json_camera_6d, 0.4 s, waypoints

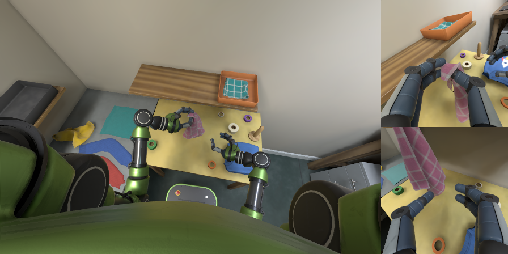R 145 61 774, -42 -53 73, 89 -41 21, 41, tips 0 -30 146, 12 28 147, -12 29 147. L 5 -65 713, 75 -41 51, 49 87 -3, 0, tips 0 4 141, 12 -6 145, -12 -4 144. Base. Camera 957, 0 -46 -89
{"right": {"position": [0.145, 0.061, 0.774], "rotation": [-0.187, -0.739, -0.647, 0.887, -0.410, 0.213], "gripper": 0.041, "thumb": [0.000, -0.030, 0.146], "index": [0.012, 0.028, 0.147], "middle": [-0.012, 0.029, 0.147]}, "left": {"position": [0.005, -0.065, 0.713], "rotation": [0.437, -0.273, -0.857, 0.493, 0.870, -0.026], "gripper": 0.000, "thumb": [0.000, 0.004, 0.141], "index": [0.012, -0.006, 0.145], "middle": [-0.012, -0.004, 0.144]}, "base": [0.000, 0.000, 0.000]}

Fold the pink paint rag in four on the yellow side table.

{"right": {"position": [0.145, 0.062, 0.773], "rotation": [-0.187, -0.739, -0.647, 0.887, -0.410, 0.213], "gripper": 0.041, "thumb": [0.000, -0.029, 0.146], "index": [0.012, 0.029, 0.147], "middle": [-0.012, 0.028, 0.147]}, "left": {"position": [0.010, -0.070, 0.715], "rotation": [0.323, -0.208, -0.923, 0.437, 0.898, -0.049], "gripper": 0.000, "thumb": [0.000, -0.010, 0.133], "index": [0.012, 0.007, 0.138], "middle": [-0.012, 0.007, 0.139]}, "base": [0.000, 0.000, 0.001]}
